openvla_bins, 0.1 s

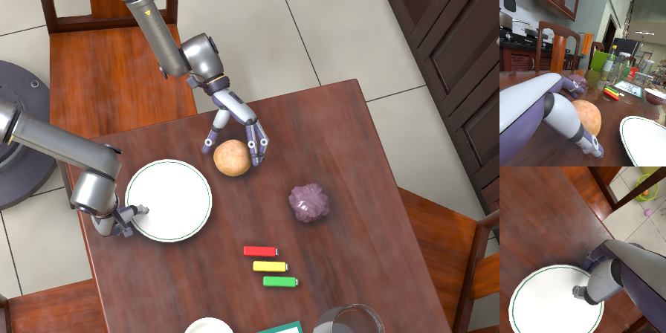R -254 111 1743, 57 -9 82, -67 53 52, 23, tips 17 31 137, 24 71 138, 5 71 138, -14 72 134. L -42 -30 1811, -16 96 24, -96 -21 20, 106, tips 17 12 136, 28 -115 137, 5 -116 138, -18 -116 134. Camera 2470, 12 -34 -93

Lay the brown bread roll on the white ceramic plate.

128 128 128 128 128 128 65 128 128 128 128 128 128 128 129 127 128 128 128 128 128 128 128 128 128 255 128 128 128 128 128 128 128 128 128 128 128 128
